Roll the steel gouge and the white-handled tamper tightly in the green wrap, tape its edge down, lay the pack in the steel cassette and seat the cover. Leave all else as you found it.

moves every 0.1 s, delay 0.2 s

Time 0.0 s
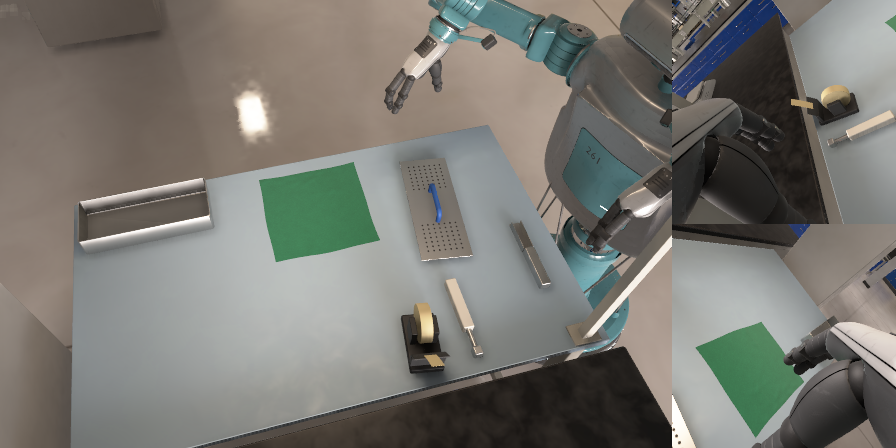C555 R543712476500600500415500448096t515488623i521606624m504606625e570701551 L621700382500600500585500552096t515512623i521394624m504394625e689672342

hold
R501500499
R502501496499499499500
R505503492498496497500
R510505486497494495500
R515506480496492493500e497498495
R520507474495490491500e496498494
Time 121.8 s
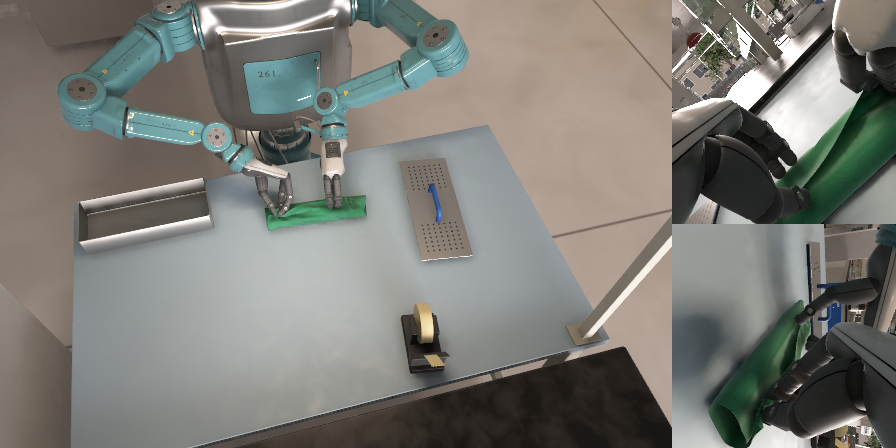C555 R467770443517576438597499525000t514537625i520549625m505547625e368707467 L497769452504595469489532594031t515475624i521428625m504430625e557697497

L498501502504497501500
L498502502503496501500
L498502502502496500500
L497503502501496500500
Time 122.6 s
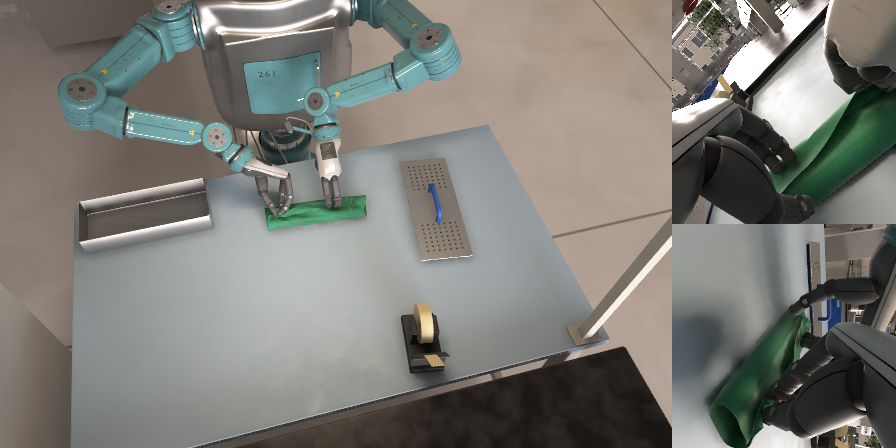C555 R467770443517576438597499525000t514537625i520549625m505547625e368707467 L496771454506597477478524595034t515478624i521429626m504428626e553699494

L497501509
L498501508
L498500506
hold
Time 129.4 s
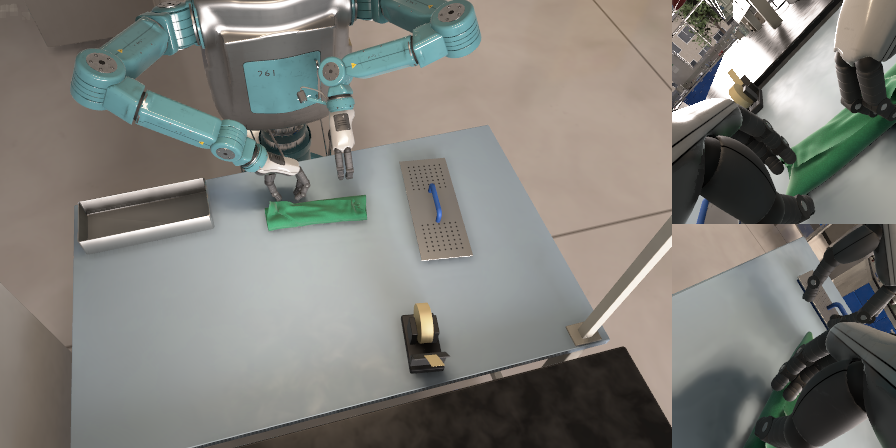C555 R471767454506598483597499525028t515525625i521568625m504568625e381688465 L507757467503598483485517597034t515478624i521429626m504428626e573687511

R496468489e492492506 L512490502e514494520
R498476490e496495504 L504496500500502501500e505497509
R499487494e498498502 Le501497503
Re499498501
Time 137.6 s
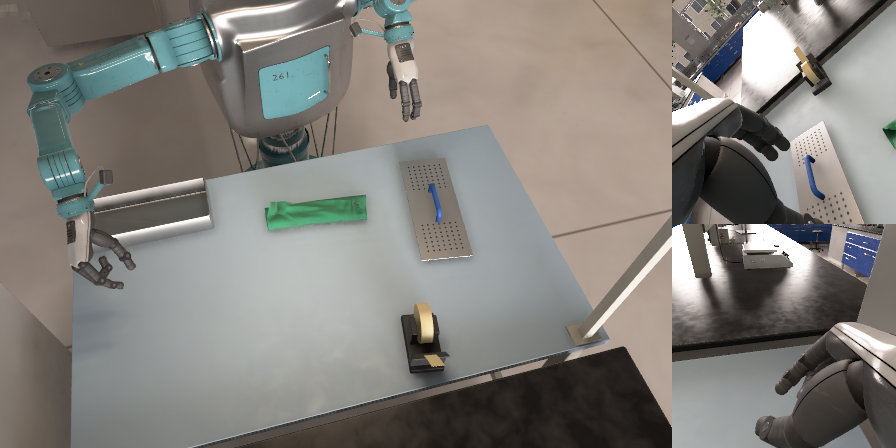C555 R410735375561578485475501403015t515525624i515568625m506544574e355709472 L541725487505599486463514592072t515497624i522410626m504409626e585673566

B506495580
B506495580
B506496579
B506496577
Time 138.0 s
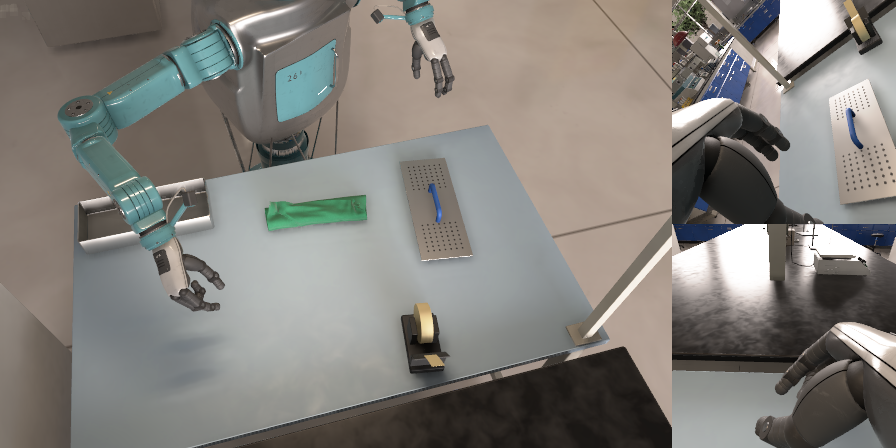C555 R457735367563578500499501400015t515525624i515568625m506544574e380709447 L558725507508599488443515581072t515497624i522410626m504409626e581673594

B506496573
B505496568
B505496563
B504496556
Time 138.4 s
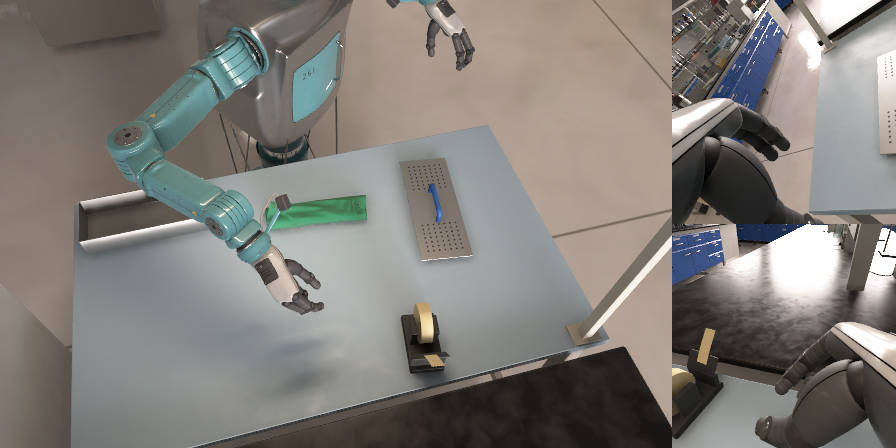C555 R501735369561578514522501402015t515525624i515568625m506544574e409709430 L568725528510599490426514566072t515497624i522410626m504409626e572673618

B503497547
B503498538
B502498529
B502499520
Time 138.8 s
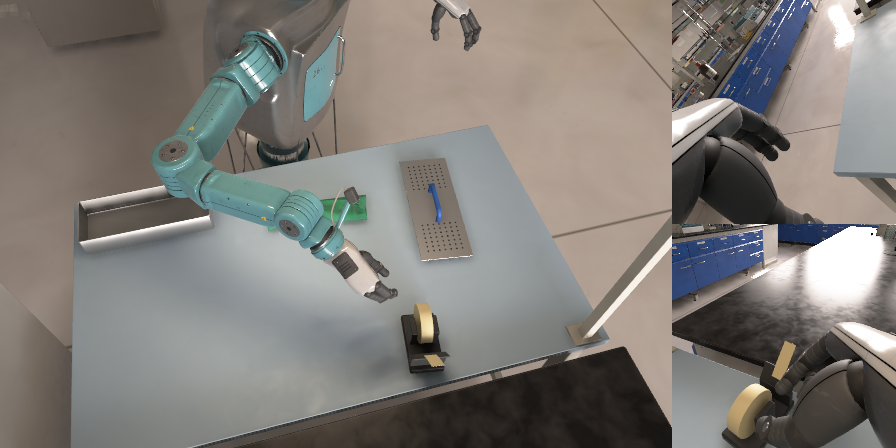C555 R530735376559578523536501407015t515525624i515568625m506544574e429709423 L573725544512599492417514554072t515497624i522410626m504409626e563673633

B501499510
hold
hold
hold
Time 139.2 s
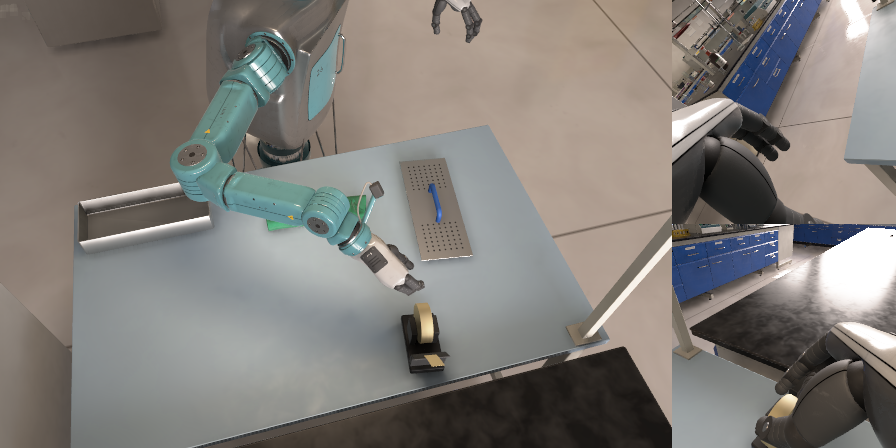C555 R537735379558578525539501408015t515525624i515568625m506544574e435709421 L574725547512599492415514551072t515497624i522410626m504409626e561673636

hold
R500500492500502499500
R500500480501505499500
R501501464502509498500
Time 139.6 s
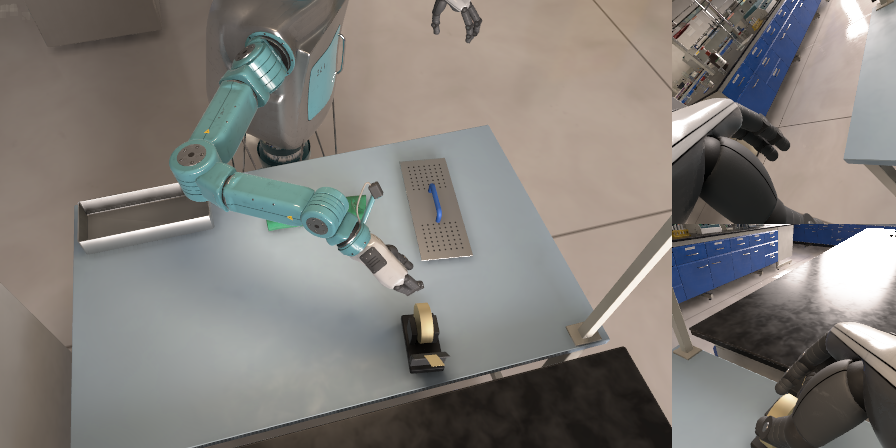C555 R537734377558577525538500408015t515525624i515568625m506544574e435709421 L573725547512599492415514551072t515497624i522410626m504409626e561673636

R501501450503512497500
R501501441503514496500
R501503439502515496500
R501511447502513496500
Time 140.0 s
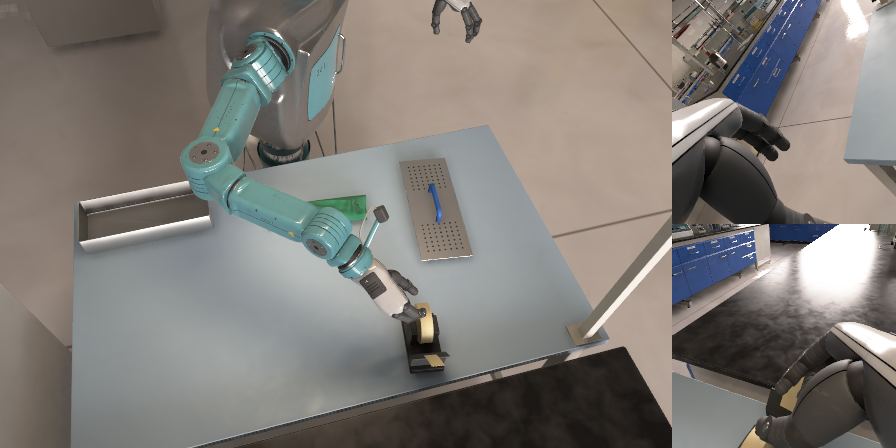C555 R538735358565574519524504403015t515525624i515568625m506544574e444705419 L573725547512599492415514551072t515497624i522410626m504409626e561673636

R501519458501511497500
R501521474500507498500
R500519488
R500511496
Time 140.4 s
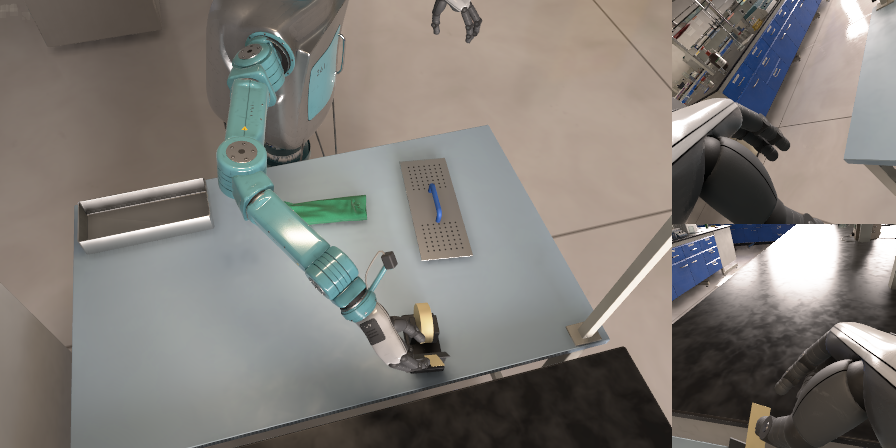C555 R539741341570571511510505401015t515525624i515568625m506544574e459705418 L574725547512599492415514551072t515497624i522410626m504409626e561673636

R500505499500501500500
hold
hold
hold
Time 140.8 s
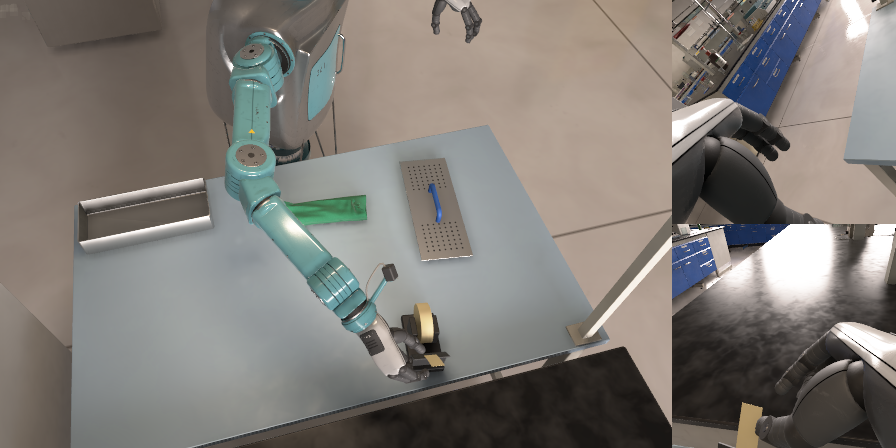C555 R539744340570571510509505401015t515525624i515568625m506544574e460706418 L573725547512599492415514551072t515497624i522410626m504409626e561673636

R503502501
R506505502
R509509502
R510511501
R511511501
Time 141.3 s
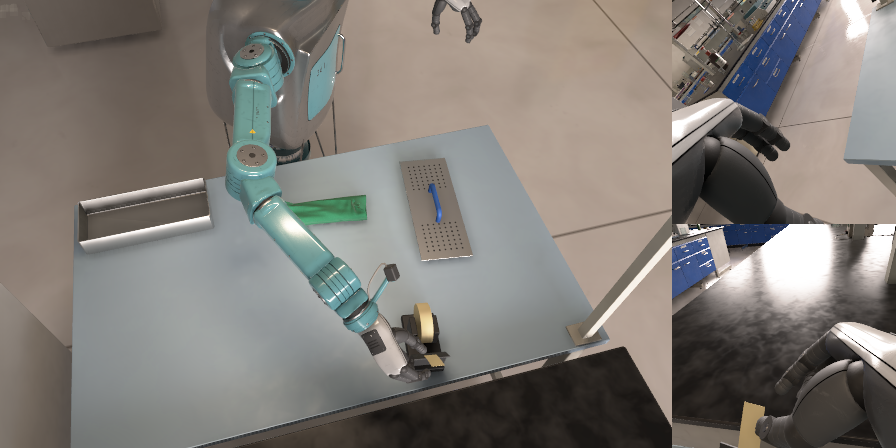C555 R540745340570571510509505401015t515525624i515568625m506544574e461706418 L573725547512599492415514551072t515497624i522410626m504409626e561673636

R511511502
R508508501
R506505500
R503503500
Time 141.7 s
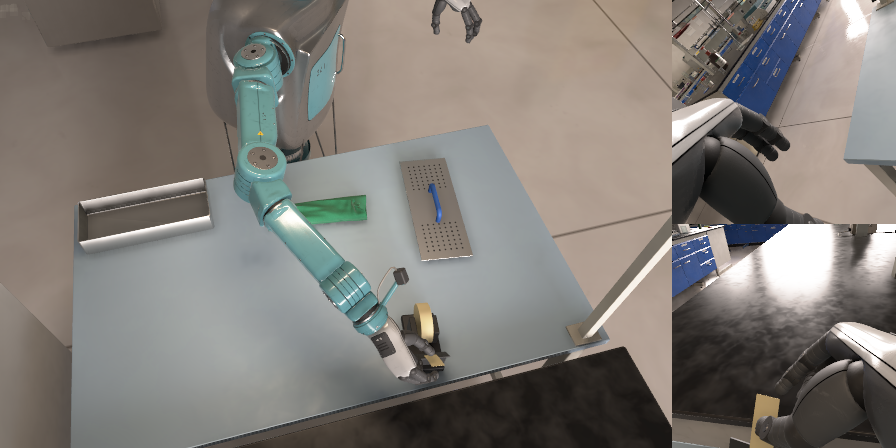C555 R544750341570571510509505401015t515525624i515568625m506544574e465708418 L573725547512599492415514551072t515497624i522410626m504409626e561673636

hold
hold
hold
hold
